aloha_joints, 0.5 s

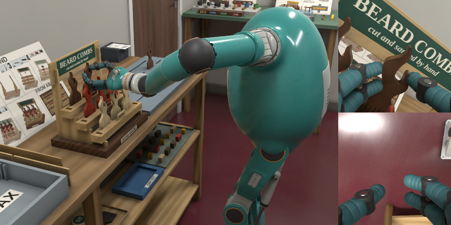R joints -3 59 -74 90 7 -31 -15, 19 -390 492, 2 -2 -100, 0 100 -2, 21, tips 0 -20 146, 12 18 146, -12 18 146. L joints 70 98 -93 122 -44 -49 -98, 543 394 1092, 100 -7 3, -7 -84 54, 26, tips 0 22 145, 12 -20 146, -12 -21 147. Torso joints 489. Base. Camera -241 1543 1586, 35 -83 -43, -92 -39 -1
[1.225, 1.709, -1.625, 2.124, -0.769, -0.857, -1.716, 0.20, 0.000, 0.022, 0.145, 0.012, -0.020, 0.146, -0.012, -0.021, 0.147, -0.056, 1.038, -1.287, 1.576, 0.117, -0.545, -0.261, 0.17, 0.000, -0.020, 0.146, 0.012, 0.018, 0.146, -0.012, 0.018, 0.146, 0.489, 0.000, 0.000, 0.000]

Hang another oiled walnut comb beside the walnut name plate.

[1.328, 1.717, -1.624, 2.129, -0.491, -0.719, -1.960, 0.08, 0.000, 0.013, 0.142, 0.012, -0.012, 0.144, -0.012, -0.012, 0.144, -0.056, 1.038, -1.287, 1.575, 0.118, -0.544, -0.261, 0.17, 0.000, -0.020, 0.146, 0.012, 0.018, 0.146, -0.012, 0.018, 0.146, 0.489, 0.000, 0.000, 0.000]
